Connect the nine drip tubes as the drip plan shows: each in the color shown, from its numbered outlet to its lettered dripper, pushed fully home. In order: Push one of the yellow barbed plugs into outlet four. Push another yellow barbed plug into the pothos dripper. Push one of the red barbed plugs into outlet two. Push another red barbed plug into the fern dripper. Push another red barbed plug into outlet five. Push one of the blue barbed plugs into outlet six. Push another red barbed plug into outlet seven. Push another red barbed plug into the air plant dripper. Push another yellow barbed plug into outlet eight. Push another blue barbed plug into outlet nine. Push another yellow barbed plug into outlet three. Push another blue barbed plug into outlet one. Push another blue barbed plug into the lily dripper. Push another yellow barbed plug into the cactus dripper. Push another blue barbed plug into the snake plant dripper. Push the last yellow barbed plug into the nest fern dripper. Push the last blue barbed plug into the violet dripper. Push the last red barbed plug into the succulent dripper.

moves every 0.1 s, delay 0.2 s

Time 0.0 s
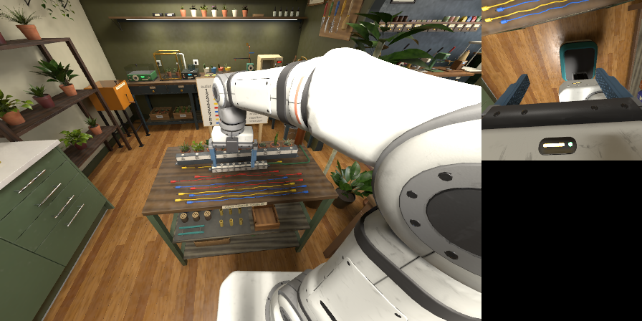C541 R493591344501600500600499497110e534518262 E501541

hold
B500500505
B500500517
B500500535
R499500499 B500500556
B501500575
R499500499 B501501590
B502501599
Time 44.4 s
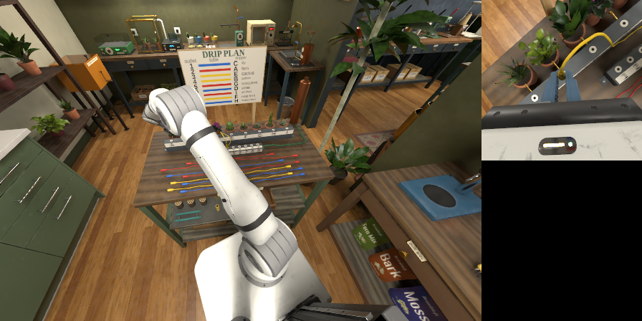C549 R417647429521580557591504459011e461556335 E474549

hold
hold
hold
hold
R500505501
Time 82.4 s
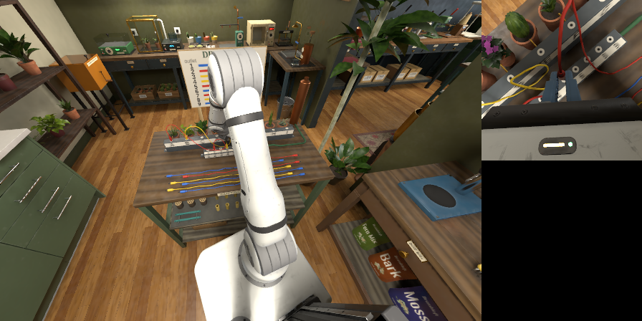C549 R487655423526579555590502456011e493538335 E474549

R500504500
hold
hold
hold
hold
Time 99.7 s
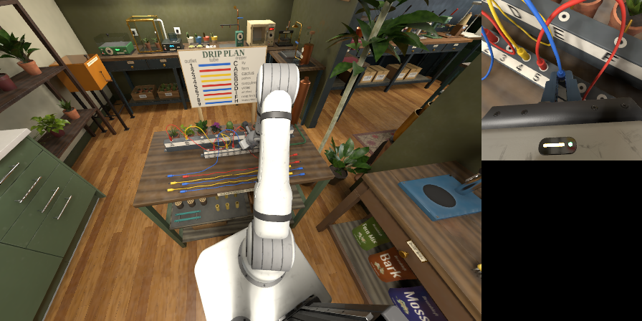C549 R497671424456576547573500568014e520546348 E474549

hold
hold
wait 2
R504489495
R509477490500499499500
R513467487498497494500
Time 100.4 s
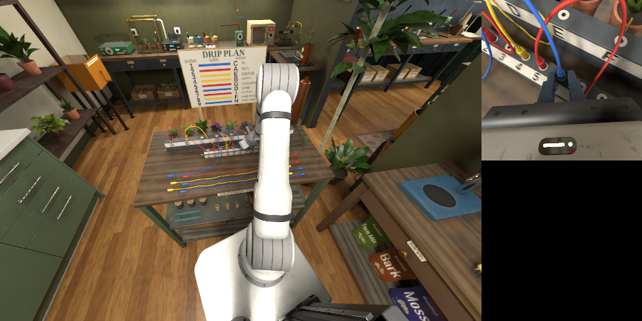C549 R497671424456577547573500568019e520545347 E474549

R514463487496494488500
R513461489495492485500
R513460491495492484500
R515461493494492483500
R518461495494492482500
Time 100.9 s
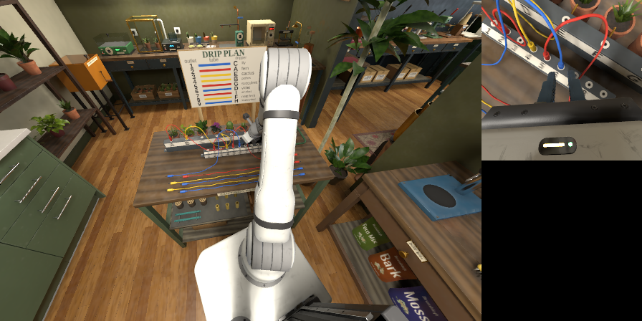C549 R503654418465585540566493574019e519533332 E474549

R524465493494492482500
R530469491494492482500
R535476489494492482500
R538482489494492482500
R540488487493492482500
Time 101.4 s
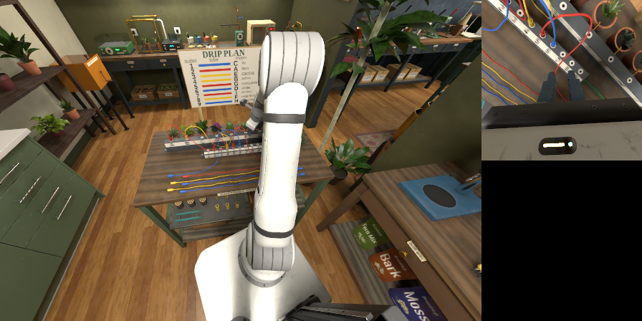C549 R515636414488595527551483584019e518526321 E474549

R542491487493491482500
R542495487494491482500
R542498487494491482500
R541503486494492482500
R541508487494492482500
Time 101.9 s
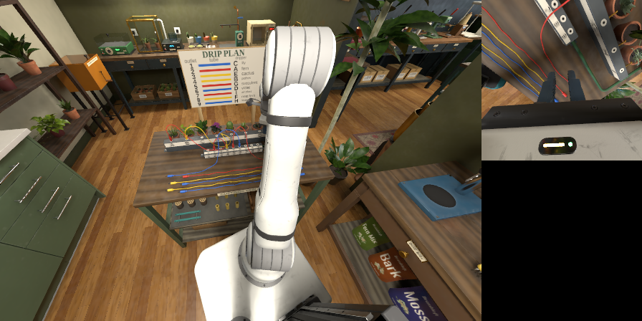C549 R535631408514598517532479592019e519525318 E474549

R539515488494492482500
R537522489494491482500
R532528490494491482500
R527533491494492482500
R522537493494492482500
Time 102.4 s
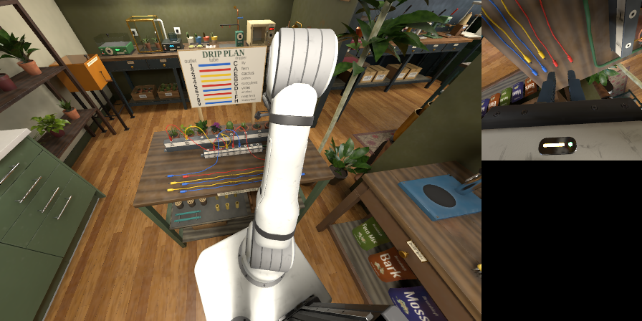C549 R554637401540591511512483598019e521527323 E474549

R518540495494491482500
R515542495494491482500
R512542496495491482500
R509539497495492483500
R507535498495493486500
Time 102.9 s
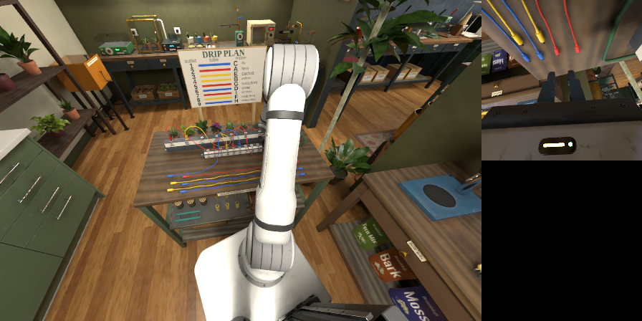C549 R564657398565576510493493599019e521538339 E474549

R504522498497496491500
R502509499499498496500
hold
hold
hold
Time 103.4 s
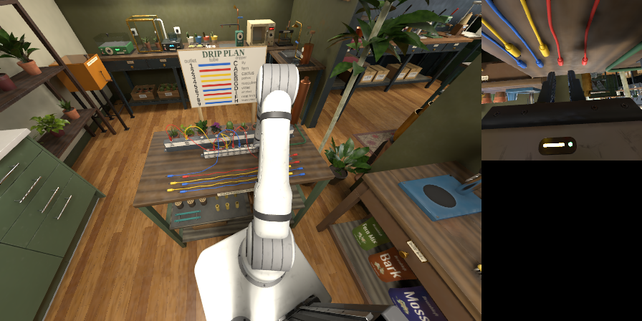C549 R567668397576564512484500599019e520547349 E474549

R510503501
R522507503
R531512504
R532515504
R523518503
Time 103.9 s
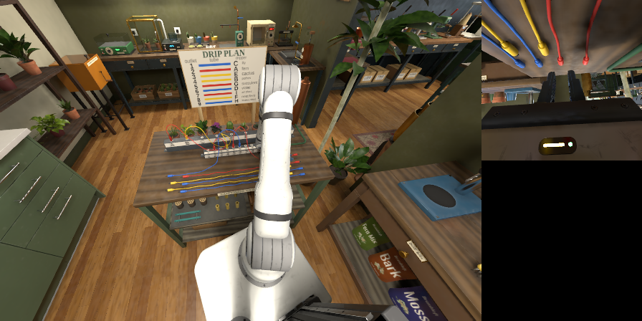C549 R572670398576564512484500599019e524549350 E474549

R514520502
R505517501
R501513500
hold
R500502500
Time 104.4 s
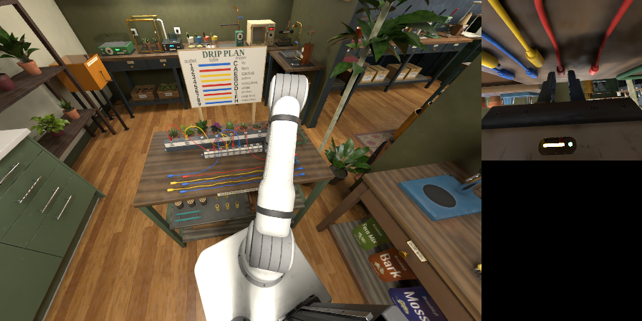C549 R581679399576564512484500599019e530556355 E474549

R500502500
hold
hold
R500502500500500500480
hold
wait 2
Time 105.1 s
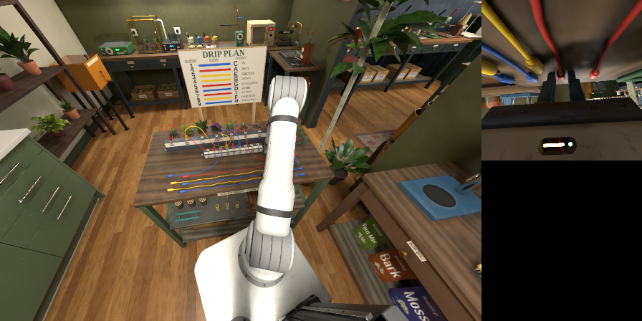C549 R581680399576564512484500599019e529557356 E474549

hold
hold
R500495501501500502500
R499483501501501504500
R497468501502503508500
R492458501504506513500
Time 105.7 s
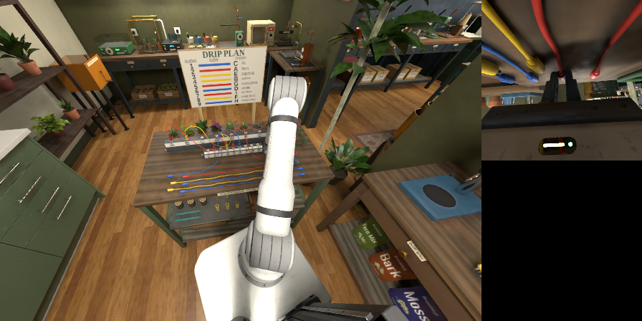C549 R581679399575565512484499599011e529554353 E474549

R487454503506508516500
R482455505506509517500
R479456506505508518500
R478457507505508518500
R476459507506509518500
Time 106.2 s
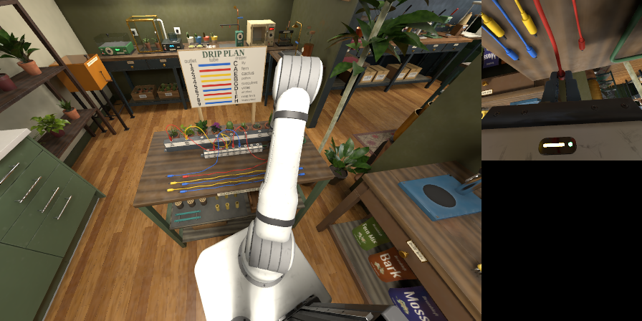C549 R575658401560580510497489599011e528536336 E474549

R473461507506509518500
R469464509505508518500
R466467510505508518500
R462472511505509518500
R459477511506509518500
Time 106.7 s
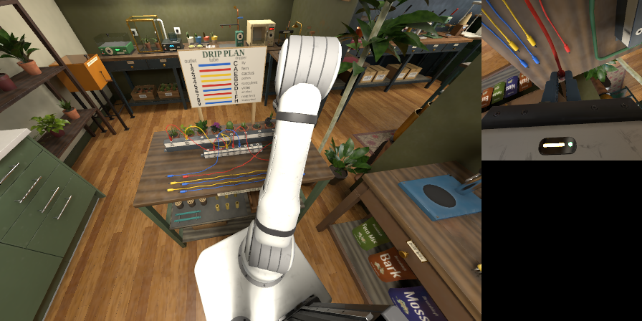C549 R562638405534593513516481597011e525528323 E474549

R456483512505508518500
R455488513505508518500
R453493513505509518500
R453497513506509518500
R453501513506508518500
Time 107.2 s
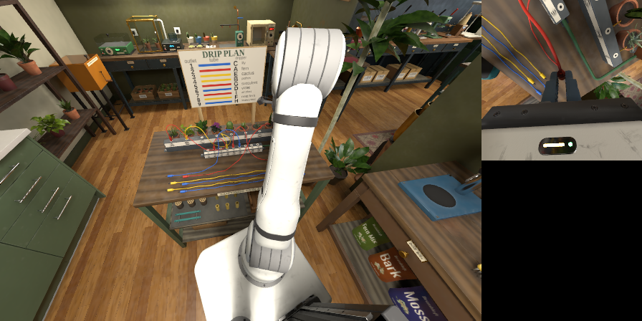C549 R540628411508598519537479591011e522526319 E474549

R454508514506508518500
R457516514505509518500
R460525514505509518500
R466533513505508519500
R474541512506508518500
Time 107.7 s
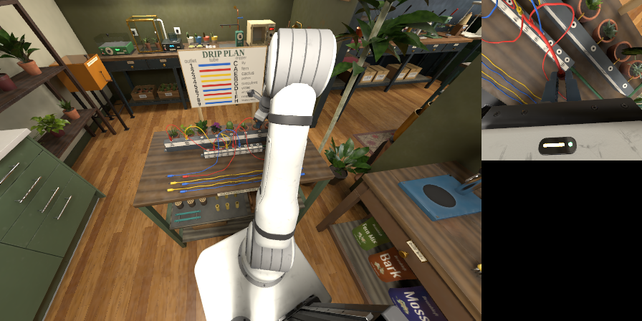C549 R518631419482594530556485581011e520527323 E474549

R482545511506509518500
R488547510505509518500
R493544508505508515500
R497539506504505510500
R499527503502503506500
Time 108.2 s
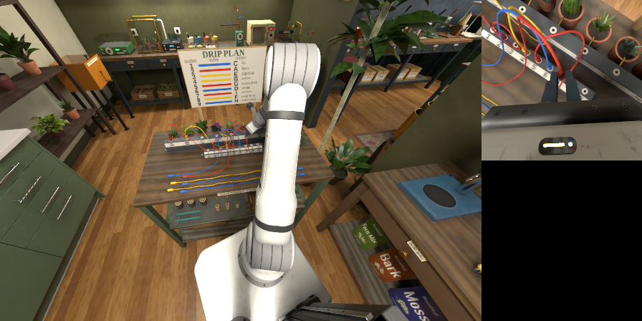C549 R507651425460581543570497571011e523537337 E474549

R500513501
hold
R500500499
hold
R500502499
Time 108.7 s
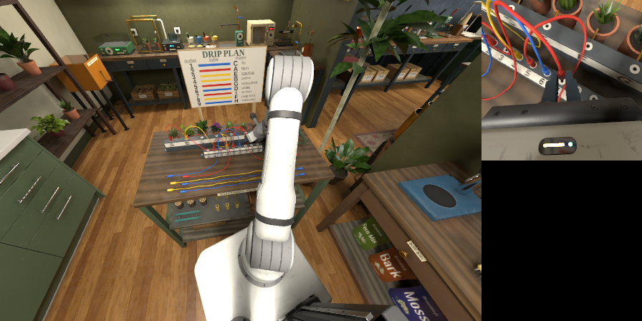C549 R506660426456577547573500568011e524541342 E474549

R499506499
R499512499
R499515499
R500516499
R500514500
